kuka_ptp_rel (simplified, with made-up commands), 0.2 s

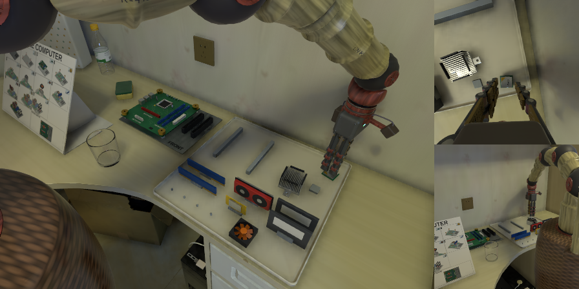R joints 46 66 16 43 0 55 -105, 582 -576 836, 0 0 -100, 86 -52 0, 42. Torso joints 313. Base. Camera -2 -407 1379, 70 21 -68, 29 -96 0

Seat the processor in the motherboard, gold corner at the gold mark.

PTP_REL {A1 0.02, A2 1.73, A3 -0.12, A4 -1.03, A5 0.00, A6 -0.59, A7 -0.01}
